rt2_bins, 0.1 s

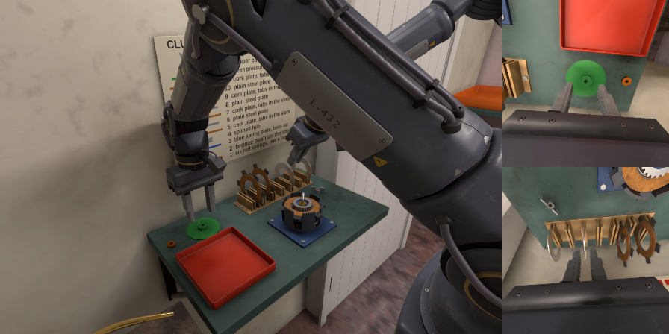R 541 76 109, 49 7 -87, -15 99 0, 15. L 536 350 50, 0 0 -100, -15 99 -1, 41. Base. Camera 19 495 408, 79 -43 -43, -49 -87 -4

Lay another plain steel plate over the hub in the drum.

0 129 128 126 128 128 128 220 128 128 128 128 128 128 160 128 128 128
